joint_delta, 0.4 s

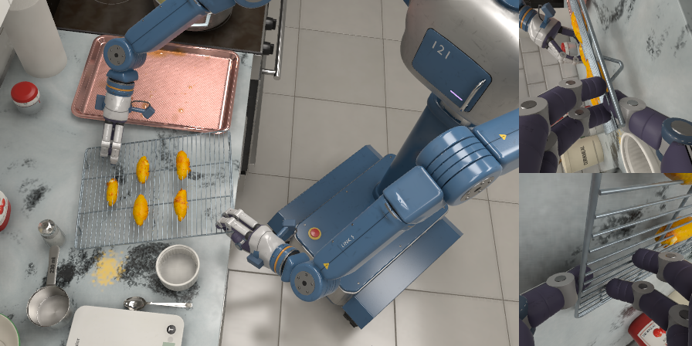R joints 99 28 45 50 -42 -120, 748 -413 941, 54 35 -77, 38 71 59, 20, tips 0 -19 142, 12 29 146, -12 7 140. L joints 103 -12 64 -86 62 36, 663 -90 1003, 15 -92 -37, 3 38 -92, 0, tips 0 7 144, 12 -7 146, -12 -1 144. Torso joints 826. Camera 939 223 1981, -37 -32 -87, -76 64 8

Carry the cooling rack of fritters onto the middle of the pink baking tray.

R535499505424495550487t500506499i500484497m500506504 L509483586664500257500t500470479i500526487m500515491
